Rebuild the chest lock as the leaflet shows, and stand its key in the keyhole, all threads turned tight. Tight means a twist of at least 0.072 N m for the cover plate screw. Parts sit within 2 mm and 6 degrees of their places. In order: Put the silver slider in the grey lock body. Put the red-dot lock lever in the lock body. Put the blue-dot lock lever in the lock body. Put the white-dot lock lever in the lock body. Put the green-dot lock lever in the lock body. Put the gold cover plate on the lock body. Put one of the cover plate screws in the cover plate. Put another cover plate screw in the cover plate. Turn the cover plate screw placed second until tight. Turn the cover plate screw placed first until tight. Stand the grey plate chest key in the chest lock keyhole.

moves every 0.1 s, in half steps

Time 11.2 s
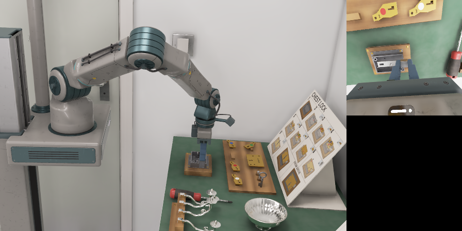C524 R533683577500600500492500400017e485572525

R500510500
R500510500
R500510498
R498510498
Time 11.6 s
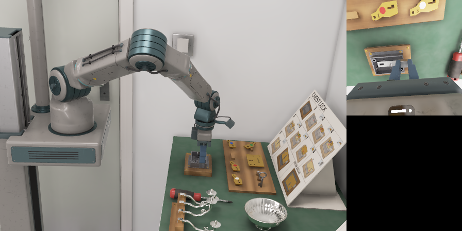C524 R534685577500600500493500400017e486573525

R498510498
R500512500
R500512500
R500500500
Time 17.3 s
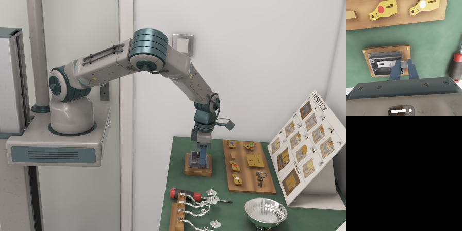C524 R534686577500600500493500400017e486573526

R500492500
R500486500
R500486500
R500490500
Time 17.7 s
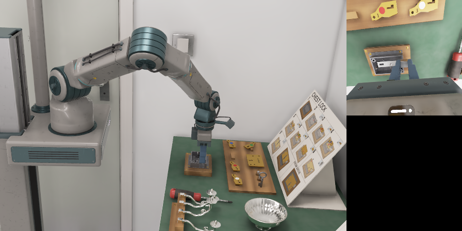C524 R533684577500600500493500400017e486572526

R500494500
hold
hold
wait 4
R500502500
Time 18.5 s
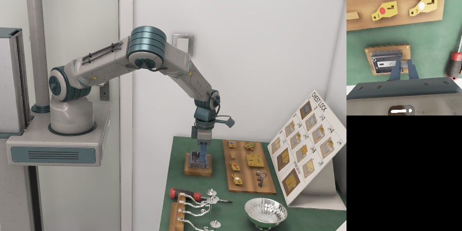C524 R534684577500600500493500400017e485571526

R500506500
R500510500
R500510500
R500510500
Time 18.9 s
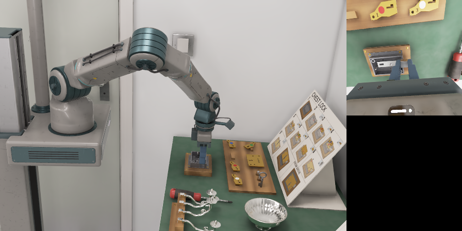C524 R534686577500600500493500400017e486572526

R500510502
R500512502
R498512500
R498510500
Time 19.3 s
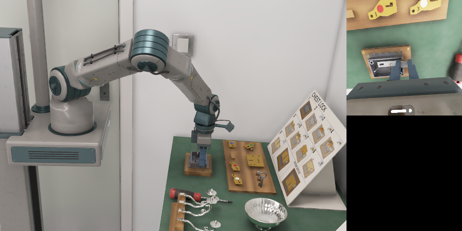C524 R534688577500600500493500400017e487574526

R498510500
R498512502
R498512500
R498510500
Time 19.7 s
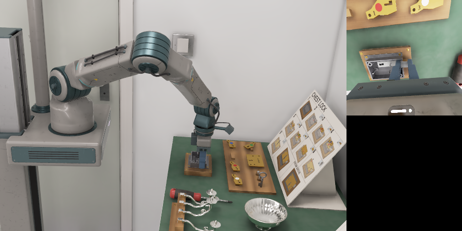C524 R534690577500600500493500400017e488575526

R500494500
hold
hold
R498500500
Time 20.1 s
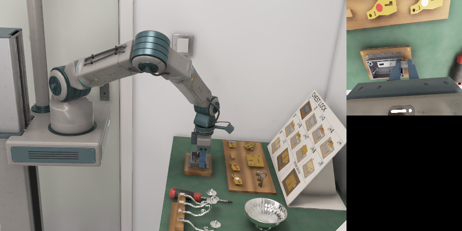C524 R534689577500600500493500400017e488575526

hold
hold
R500502500
R500504500
R500506500
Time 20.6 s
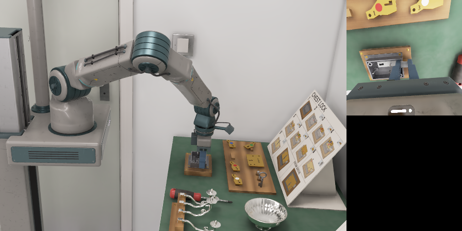C524 R534690577500600500493500400017e488575526

R500506500
R500506500
R500506500
R500500500
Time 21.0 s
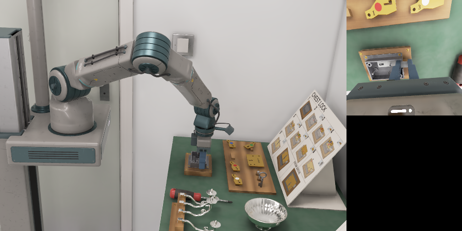C524 R534690577500600500493500400017e488575527

hold
hold
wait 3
R500500500500500500510
R500500500500500500508
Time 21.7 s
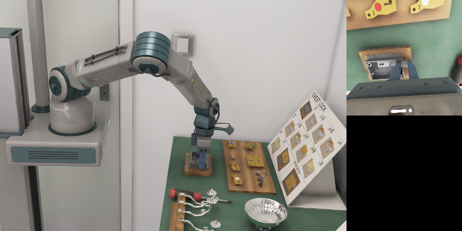C524 R534690577500600500493500400026e488575527

hold
hold
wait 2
R500484500
R504466501500500498509
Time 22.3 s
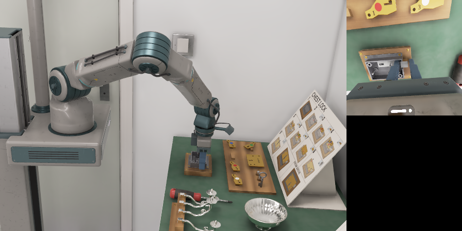C524 R534690577500600500493500400025e488575527

R520452504500500490500
R535450509498500481510
R550462513498500473500
R556480514498500469507
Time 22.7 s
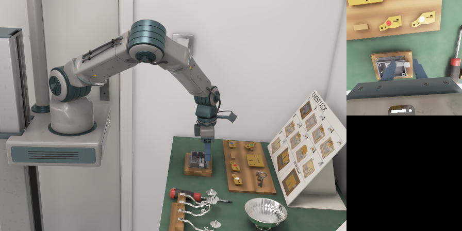C524 R540680579512599499493500400043e485567529

R556492514498500469500e507486526
R554496516496498469507e511490527
R552498513497498467500e513494525
R552498513499500467508
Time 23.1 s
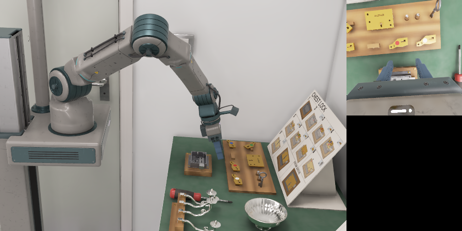C524 R551679582533594498493500400057e487565535

R554502514498500469500
R554506516498498469508
R548518514498500473500
R538526512501500478503
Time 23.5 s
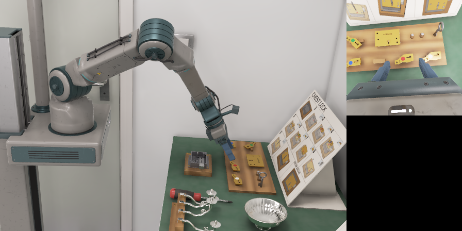C524 R561680584551586497494500400073e492570537

R523528507
R508524500499500494500
R500514498
R500506500
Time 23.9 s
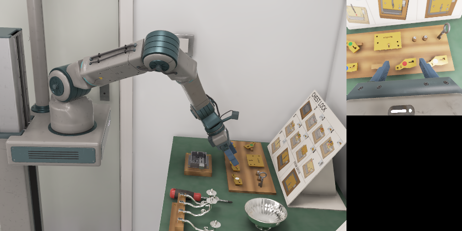C524 R565686585557582497493500400076e495576535

hold
hold
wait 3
R501514496
R503530495
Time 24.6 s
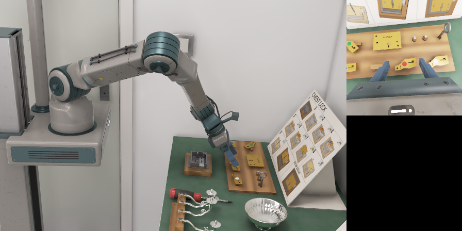C524 R565688585557582496494500400076e495577535

R503534495
R500524498
R498512502
hold
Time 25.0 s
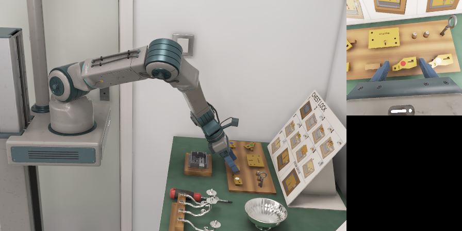C524 R565692584557582496493500400076e497582535

hold
R500500500500500500460
R500500500500500500460
R500500500500500500460
R500500500500500500490
R500500500500500500490
R500500500500500500490
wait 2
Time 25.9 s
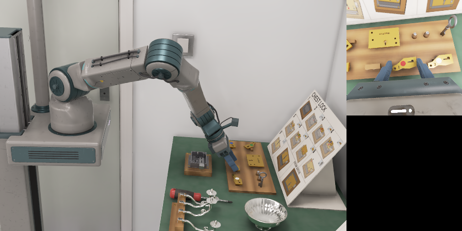C524 R566692584557582496493500400062e497582535

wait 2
R500484500e493490496
R496464501e484472497
R479442504502500500500e474450499
R457436509e464438494
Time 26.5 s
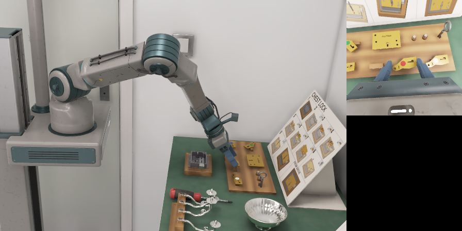C524 R564686585557582497494500400062e494576534

R429450516504500501500
R408474519506502499500
R399494522506502499500
R401502522506502499500
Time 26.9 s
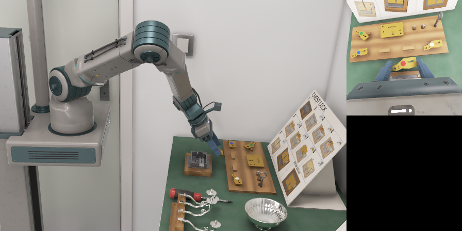C524 R547679588558582499493504400062e488569531

R418512519e499514484
R438522513e508524483
R466526507502500502500
R485526505
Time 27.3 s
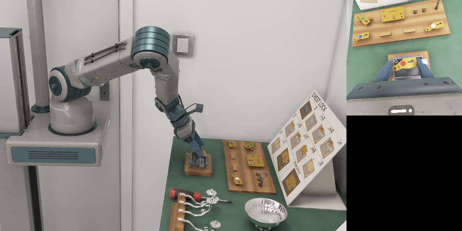C524 R534682591557582500492506400062e488573529

R498514502
R500506500
hold
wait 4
R500502498
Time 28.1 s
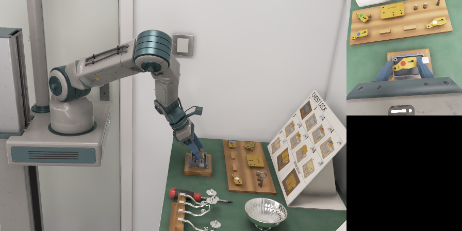C524 R533684591557582501492506400062e489575529

R503504497500502498500
R503508497
R502508498
R500510500
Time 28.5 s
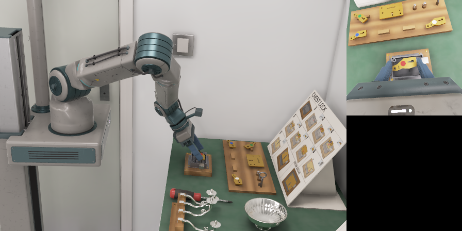C524 R534686591558582500491506401062e490576528

R500510500
R500510500
R500500500
hold
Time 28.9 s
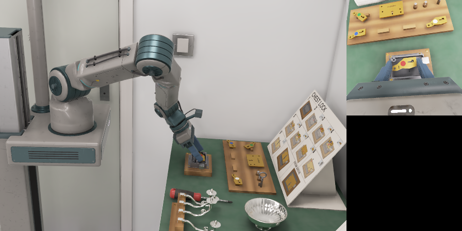C524 R534687591558581500492506400062e491577528

hold
hold
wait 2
R500494500
R500488500
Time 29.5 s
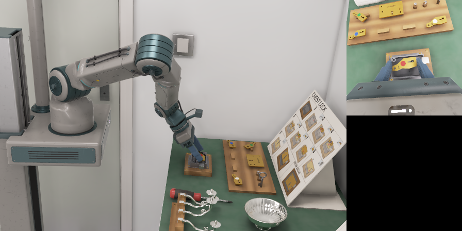C524 R534686591558582500492506401062e490577528

R500488500
hold
hold
R500500500
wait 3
R500502500
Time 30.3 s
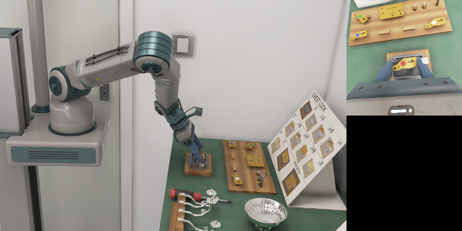C524 R534685591558582500491506401062e490575528

R498506500
R498508500
R498510500
R500510500
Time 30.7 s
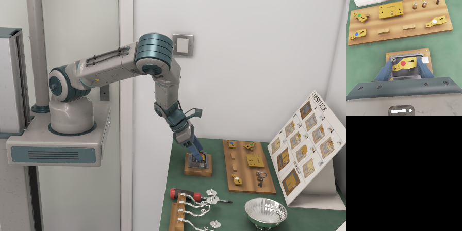C524 R534686591558582500491506401062e490577528

R500512500
R500498500
hold
hold
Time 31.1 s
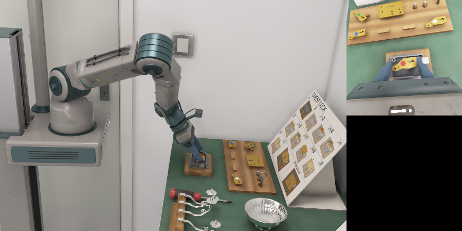C524 R534686591558582500492506401062e490576528

hold
hold
hold
R498494500
R498488500
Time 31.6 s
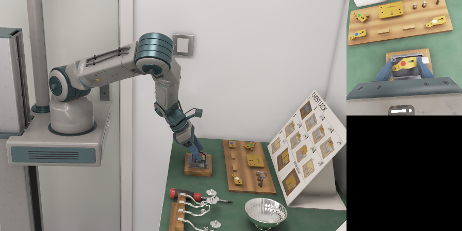C524 R534686591558582500491506401062e490576528

hold
hold
hold
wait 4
R500502500
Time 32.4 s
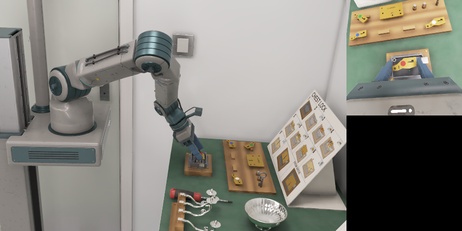C524 R534685591558582500491506401062e490575529

R500506500
R500508500
R500510500
R500510500
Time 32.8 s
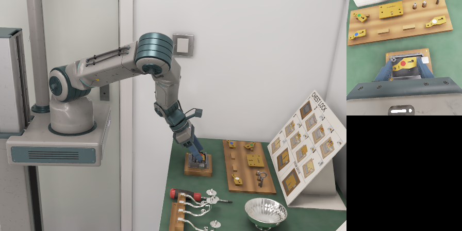C524 R534686591558581500491506401062e490576528

R500510502
R500498500
hold
hold
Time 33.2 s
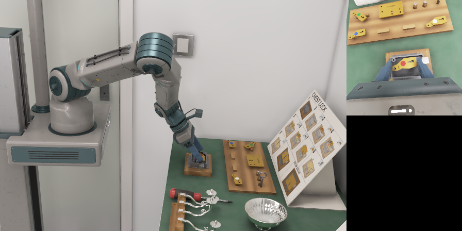C524 R534686591558582500492506401062e490576529

hold
hold
hold
R500494502
R500490502
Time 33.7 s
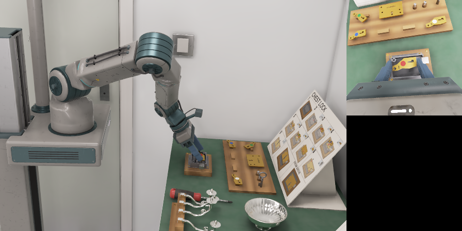C524 R534686591558582500491506401062e490576529

R498490500
hold
hold
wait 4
R500502500
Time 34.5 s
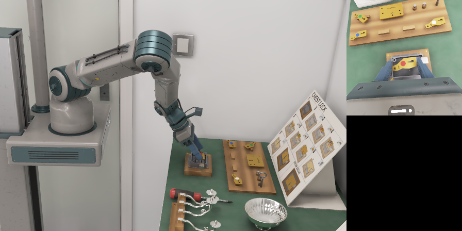C524 R534685591558582500491506401062e490575529

R500506500
R502510500
R500510502
R500510502
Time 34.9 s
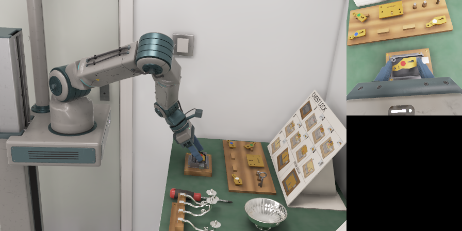C524 R534687591558581500492506401062e491576529

R500510502
R500498500
hold
hold
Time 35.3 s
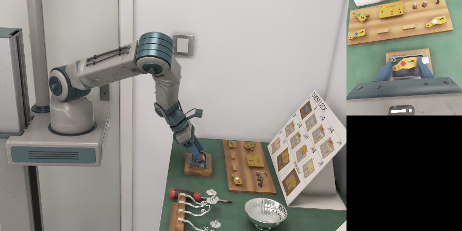C524 R534686591558582500491506401062e490576529

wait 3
R500502502
hold
R500506500
R498508500
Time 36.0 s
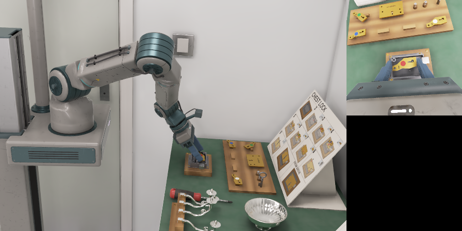C524 R534687591558581500492506400062e491576529

R500500500
hold
hold
hold
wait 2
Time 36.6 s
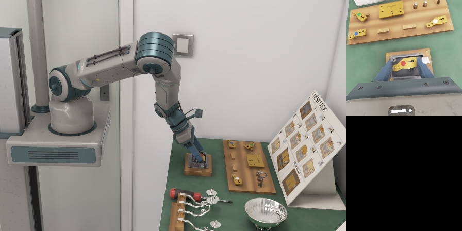C524 R534687591558582500492506401062e491576529

R498500500500502500510
R498500500500502500506
R498500500
hold
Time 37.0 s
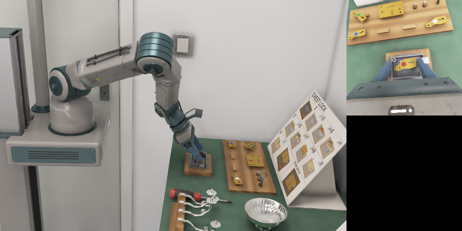C524 R534687591558581500491506401068e491576529

hold
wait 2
R500480502
R505464507
R528456531
